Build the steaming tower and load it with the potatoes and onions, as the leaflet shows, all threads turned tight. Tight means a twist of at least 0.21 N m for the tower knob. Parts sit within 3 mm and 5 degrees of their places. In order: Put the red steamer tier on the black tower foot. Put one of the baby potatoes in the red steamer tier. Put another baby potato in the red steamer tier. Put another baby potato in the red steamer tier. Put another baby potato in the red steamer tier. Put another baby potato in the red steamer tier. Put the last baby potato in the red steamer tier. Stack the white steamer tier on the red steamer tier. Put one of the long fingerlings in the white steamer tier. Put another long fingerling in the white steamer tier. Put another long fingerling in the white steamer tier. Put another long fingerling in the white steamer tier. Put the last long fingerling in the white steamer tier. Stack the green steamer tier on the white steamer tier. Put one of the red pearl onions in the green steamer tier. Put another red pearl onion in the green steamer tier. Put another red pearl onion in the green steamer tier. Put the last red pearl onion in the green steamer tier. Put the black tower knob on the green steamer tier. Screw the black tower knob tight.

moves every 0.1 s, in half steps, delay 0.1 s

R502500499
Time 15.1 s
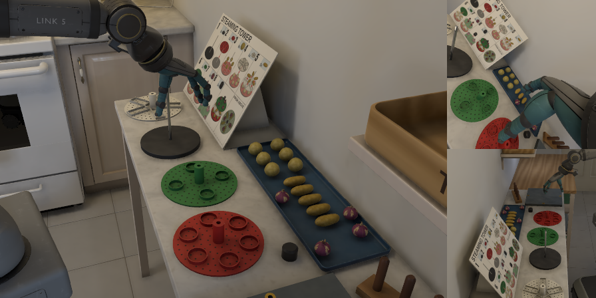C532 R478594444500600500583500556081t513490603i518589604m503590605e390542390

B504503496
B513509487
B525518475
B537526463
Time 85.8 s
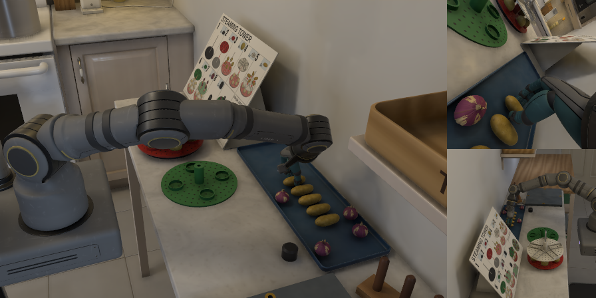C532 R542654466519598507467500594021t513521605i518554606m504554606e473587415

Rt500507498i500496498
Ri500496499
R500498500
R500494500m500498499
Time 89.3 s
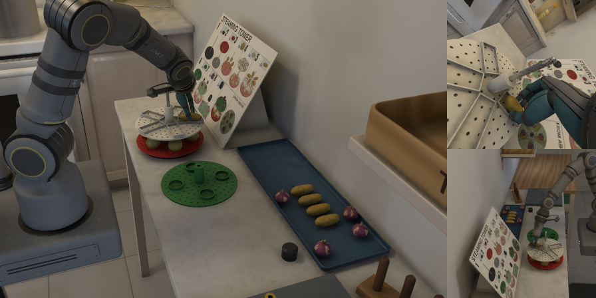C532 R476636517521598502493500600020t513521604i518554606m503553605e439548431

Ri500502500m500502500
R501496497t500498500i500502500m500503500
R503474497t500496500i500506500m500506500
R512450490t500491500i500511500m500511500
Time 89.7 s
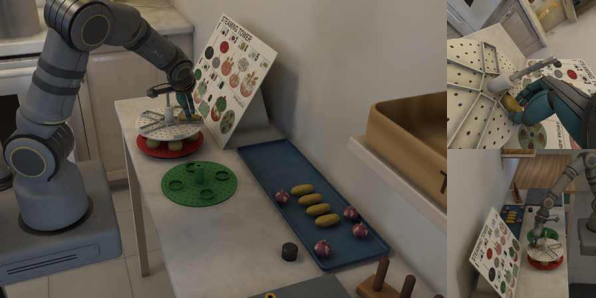C532 R476636516521598502493500600022t513520604i518555606m503555605e439548431

R538440467500496500500m500510500
R568450443500494500500t500495500
R591470423500492500500
R601488414500492500500
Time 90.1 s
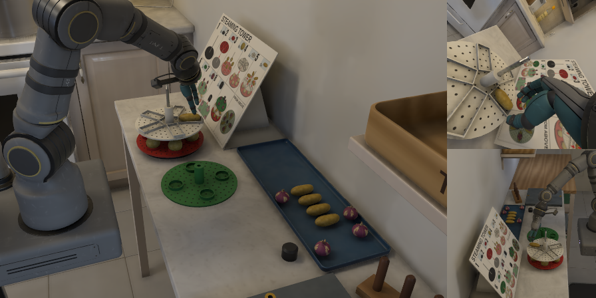C532 R481628512521598502491500600040t513513604i518566606m503565605e436547428

R602502412500490500500
R604510411500490500500
R605516413500488500500
R603518413500488500500
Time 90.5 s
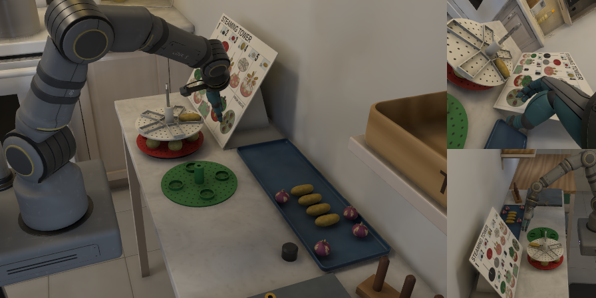C532 R499627497521598504485500599042t513512604i518566606m503566605e443550420

R603522413500488500500
R601524414498488501500
R601528414498488501500
R601532414500488500500
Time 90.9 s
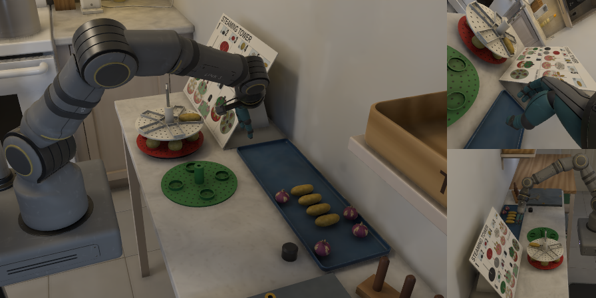C532 R516630482520598505478499598042t513512604i518566606m503566605e454559414

R599536415499490498500
R598542417499490498500
R591550423499492498500
R583556430500492500500
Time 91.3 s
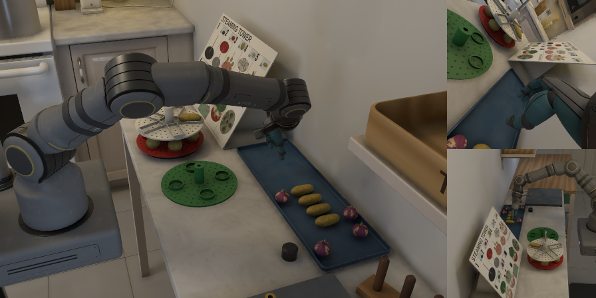C532 R533636468520598506471500596042t513512604i518566606m503566605e465572411

R561556447
R538550467
R517532486
R506514494499500498500
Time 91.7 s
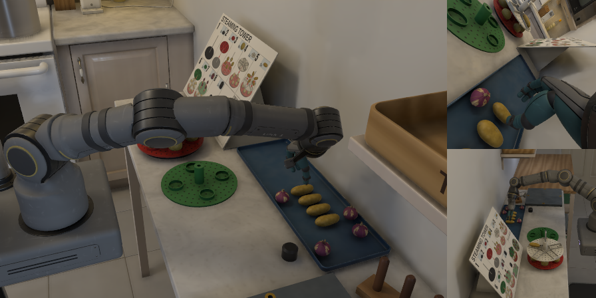C532 R545646458519598507468499595042t513512604i518566606m503566605e473586413

hold
hold
hold
R501512502t500504500i500496500m500497500
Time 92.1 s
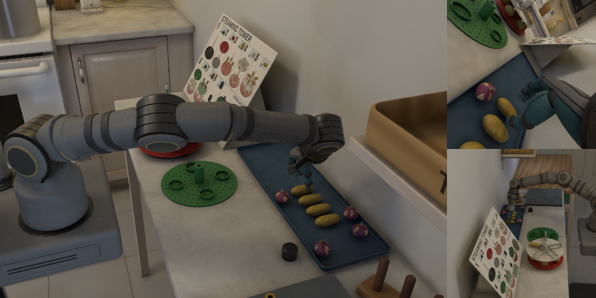C532 R546648457520598507468500595042t513512604i518566606m503566605e473587413

R501526502t500506500i500494500m500495500
R500534500i500494500m500495500
R500530500t500505500i500493500m500495500
R500518500t500504500i500493500m500495500
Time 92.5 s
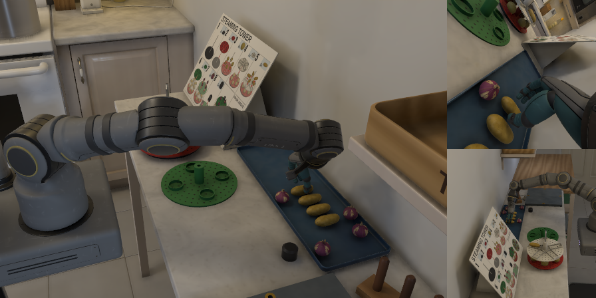C532 R546652457520598507468500595032t513517604i518561606m503561605e474589413

R500508500t500504500i500493500m500495500
Rt500504500i500493499m500495500
Rt500504500i500493499m500495500
Rt500499500i500498500m500495500
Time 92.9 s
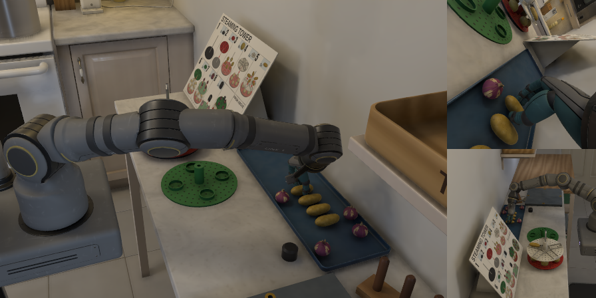C532 R546654457520598507468500595022t513520605i518554606m503556605e474590413

Rm500495500
Rm500494500
R500498500t501507499i500495499m500500499
R500496500t501510498i500494498m500500499
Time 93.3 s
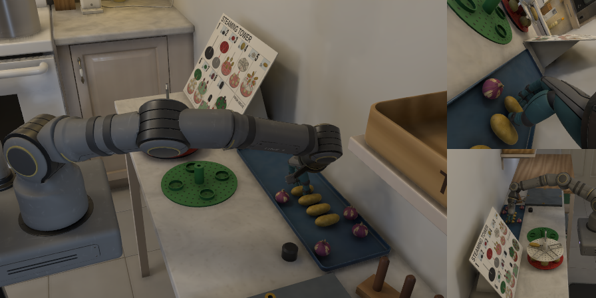C532 R546654457520598507468500595021t513518605i518553606m503551606e474590413

R500488500m500501499
R500468500500502500500m500499499
R499444503500506500500
R498414513500514500500t500507499m500498499
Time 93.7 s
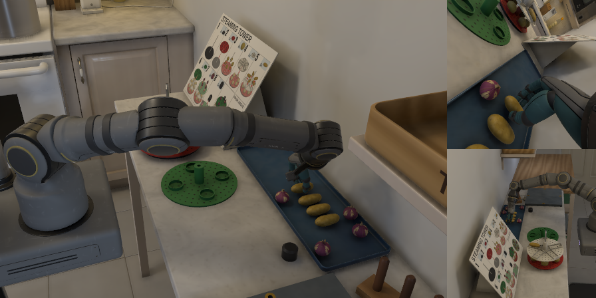C532 R546651457520598507468500595019t513521604i518552606m503552605e474589413

R496392526500522500500
R490382547500530500500
R483386566500534500500
R474398584500538500500
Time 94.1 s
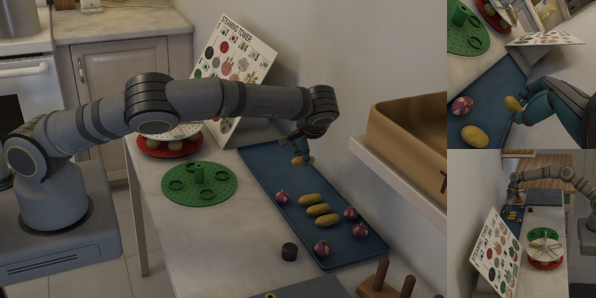C532 R545633462521598504481500598019t512521605i518552606m503552605e470579413

R467410596500540500500
R457424604500542500500
R450434610500542500500
R440446611500542500500
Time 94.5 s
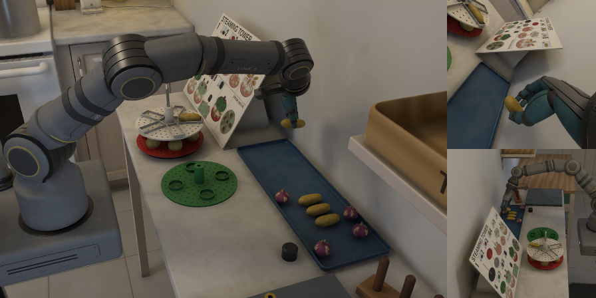C532 R539617479521598498506500600019t512521605i518552606m503552605e461565419

R431456609502542499500
R422466606502542499500
R414472602503540501500
R406480596501538502500
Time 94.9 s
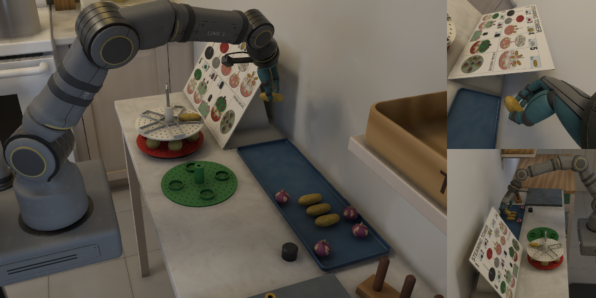C532 R527610498520598493530500595019t512521605i518552606m503552605e451555429

R398488590500534500500
R391494580500530500500
R386498571500524500500t502508498i499494498m500499500
R381504560
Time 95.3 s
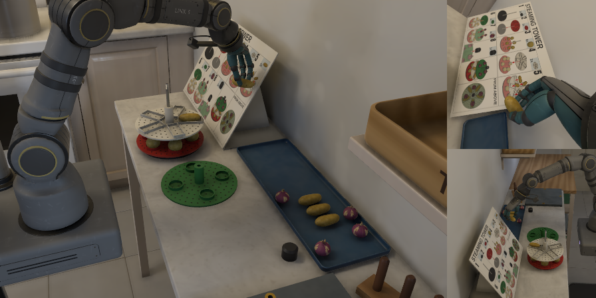C532 R509608513518598490549500587019t512521605i518552606m503552605e438549437

R376510551
R373516542
R370520532
R371528521
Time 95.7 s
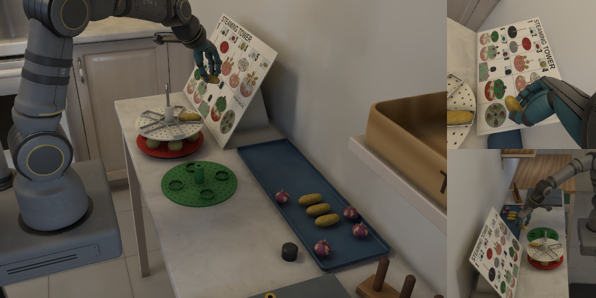C532 R488610522518598489552500585019t513521604i518552606m503552605e428546439

R370534513
R373542504
R378550498
R390564490501502502500
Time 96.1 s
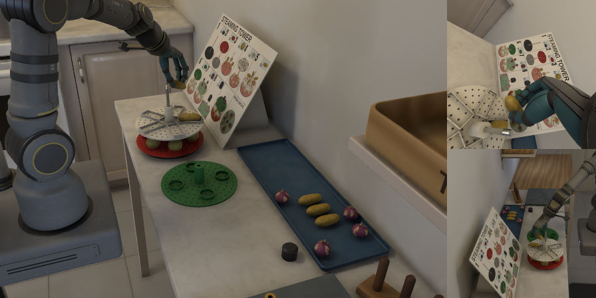C532 R465617525518598489552500585019t513521604i518552606m503552605e420544437

R409576489
R442580489
R471574494
R491556497500500500500
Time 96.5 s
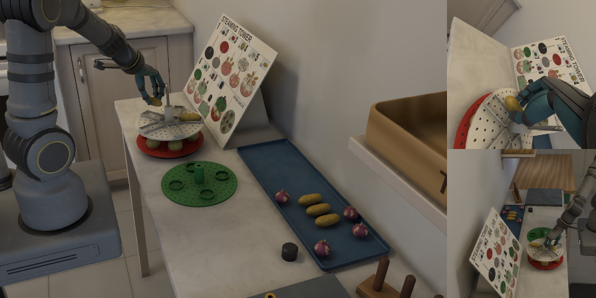C532 R450629523518598489553500585019t513521604i518552606m503552605e417543437

R499538498
R501518497
hold
Rt500507499
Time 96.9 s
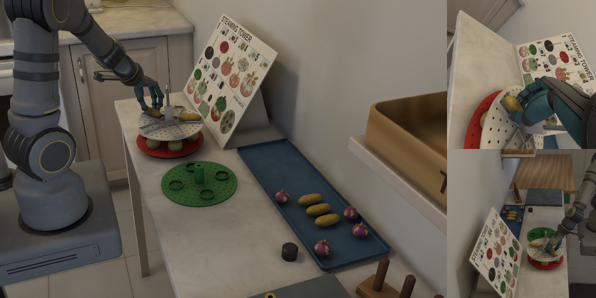C532 R449636523518598489553500585019t513521604i518552606m503552605e419544441

hold
hold
hold
hold
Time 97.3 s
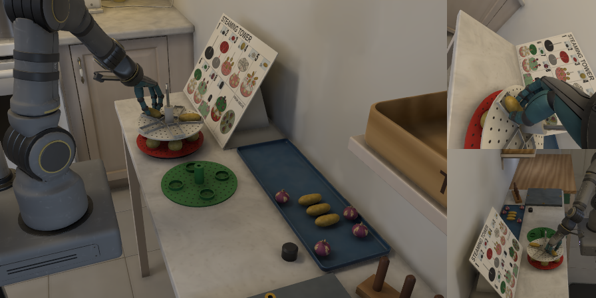C532 R449636523518598489553500585019t512521605i518552606m503552605e419544441

R504500499
hold
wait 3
Rt501504500i500497500
R503500497t500501500i500499500m500499500
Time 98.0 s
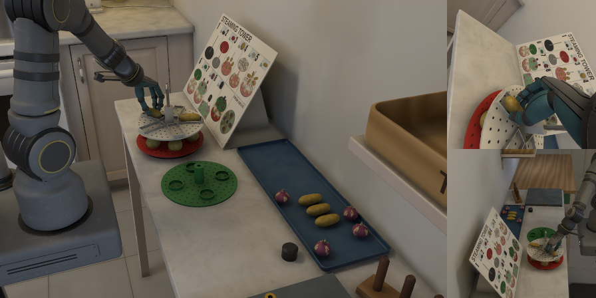C532 R450636523518598489553500585019t512521605i518552606m503552605e420544441

Rt500499500i500501500m500501500
R504496499t500498500i500502500m500502500
R504472499500504500500t500498500i500503500m500503500
R509444495501508502500t500497500i500503500m500504500
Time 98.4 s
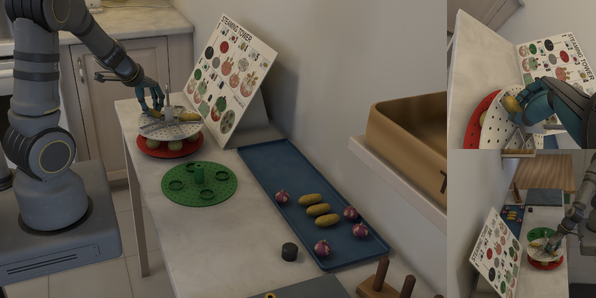C532 R450636523518598489553500585022t512519605i518554606m503553605e420544441

R535426479501520502500t500493499i500510499m500510500
R564424463503530503500t501493499i500511499m500511500
R590442447503538503500t501496500
R601462439503542503500
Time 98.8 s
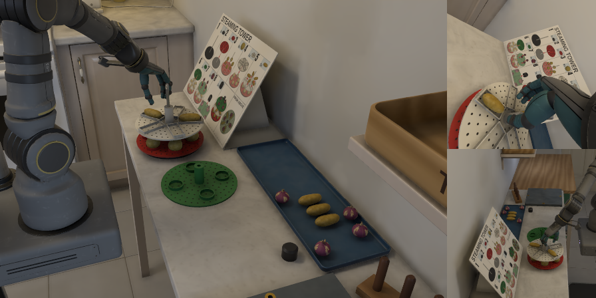C532 R456624519515598488563500578038t512513604i518564605m503563605e416543436

R602480437503544503500
R599490436503546501500
R594496437503546501500
R590502439503546501500
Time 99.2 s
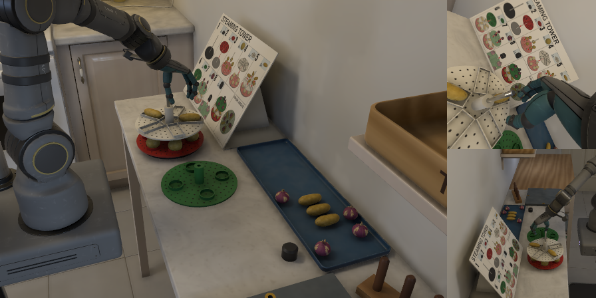C532 R473620508510599487581500558041t513512605i518566605m503566605e415543433

R584504440503546501500
R582506439503546501500
R580506440504546501500
R578508440504546501500
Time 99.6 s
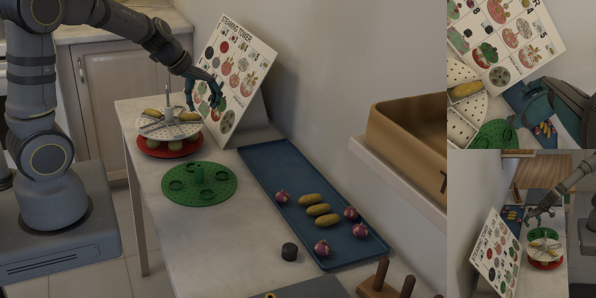C532 R488621498505599486594500534041t513512605i518566605m503566605e419543434

R576510441504546501500
R574510441504544501500
R571512440504544501500
R570512441504546499500
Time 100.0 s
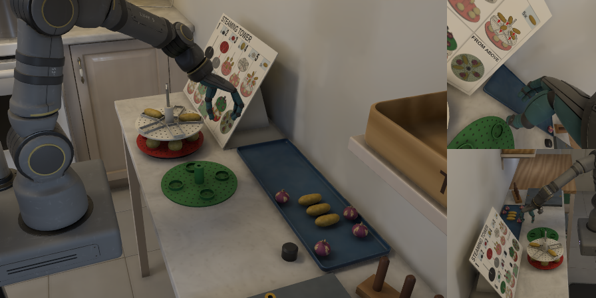C532 R500623488500599488600500507041t513512605i518566605m503566605e424544436

R570512441504546499500
R569514439504546499500
R569516439504544499500
R566516437504544499500
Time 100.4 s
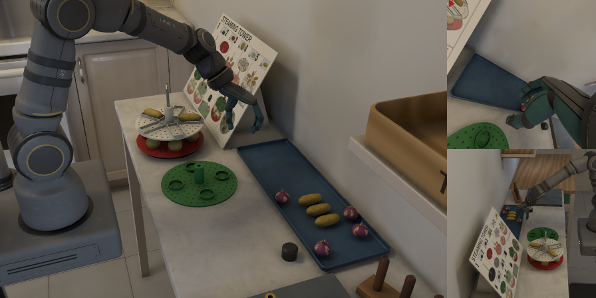C532 R512625478498600491598500479041t513512605i518566605m503566605e431546438

R566516437504546499500e550522507
R566518436503546497500
R567520433503546497500
R567520433503544497500
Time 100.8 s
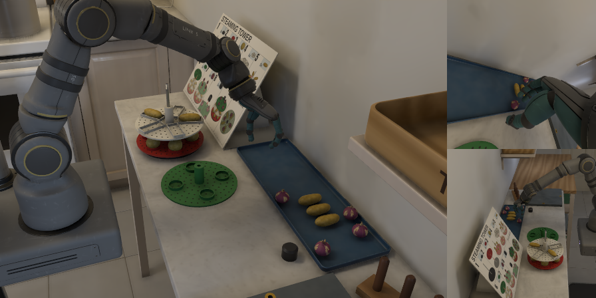C532 R524628467497600494589500454041t513512605i518566605m503566605e439550440

R568520431503544497500
R568522429503544497500
R569524426503546497500
R570528424503546497500
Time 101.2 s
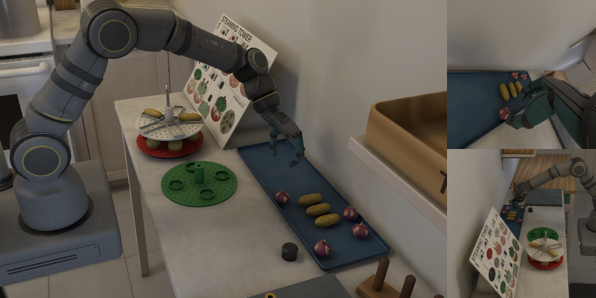C532 R535632455497600497573500432041t513512605i518566605m503566605e448555441

R573532419501546497500
R573536412501544496500
R573544410501542496500
R567550412501540496500
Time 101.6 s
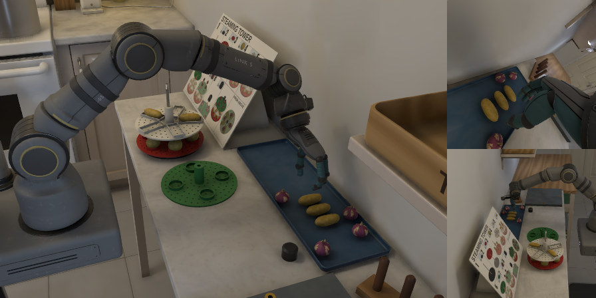C532 R548638441498600499551500414041t513512605i518566605m503566605e460565441

R552552431501532496500
R536548453501524496500
R518532478
hold
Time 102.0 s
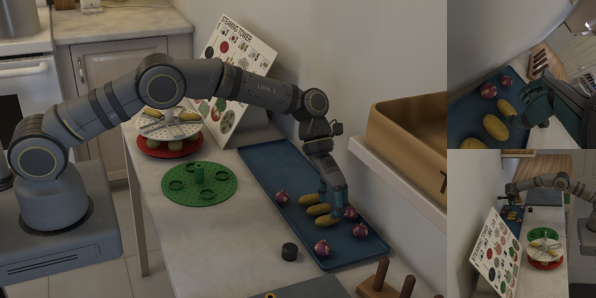C532 R556647430500600500535500406041t513512605i518566605m503566605e470579439

hold
R500500500500500500500
hold
hold
R499512498t500504500i500498500m500497500
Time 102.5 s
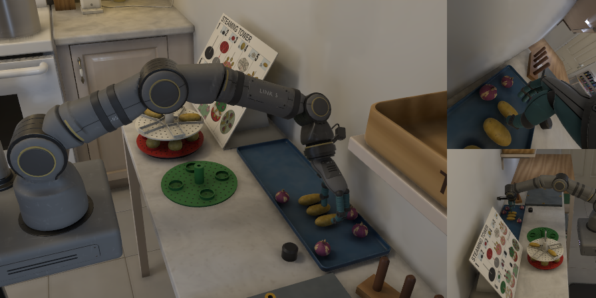C532 R557648429500600500533500406041t513512605i518566605m503566605e471582439

R497524499t500507500i500495500m500495500
R497532499m500495500
R500528500t500506500i500496500m500495500
R500520500t500505500i500496500m500495500
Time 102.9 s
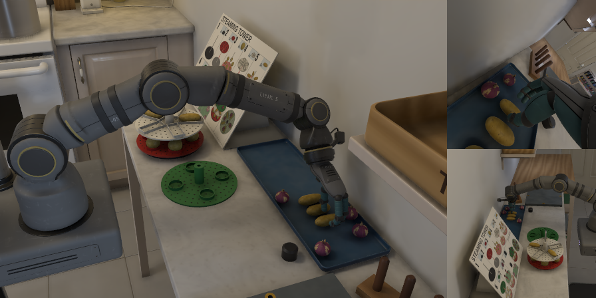C532 R557651429500600500533500406032t513518605i518563605m503562605e471582439

Rt500505500i500496500m500495500
Rt500505500i500496501m500495500
Rt500505499i500496500m500495500
Rt500500499i500495500m500499500
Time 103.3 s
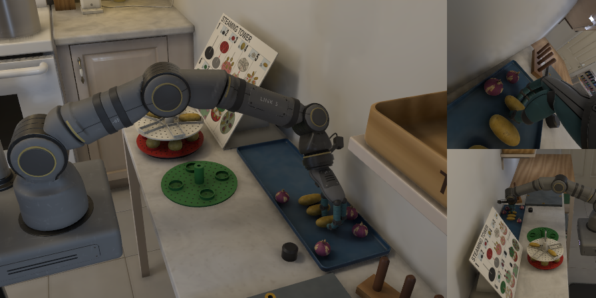C532 R557654429500600500533500406022t513523605i518558605m503557605e472584439

Ri500494500
Rt500504499i500498499m500498499
R499498498t500509498i499498499m500497499
R499494498
